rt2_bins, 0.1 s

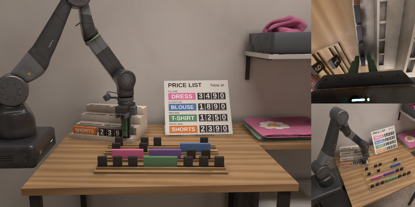R 478 76 844, 0 0 -100, 31 95 0, 24. Base. Camera 572 -1167 1225, 2 98 -20, 100 -3 -1

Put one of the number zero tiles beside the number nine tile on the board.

0 128 128 129 128 128 128 200 128 128 128
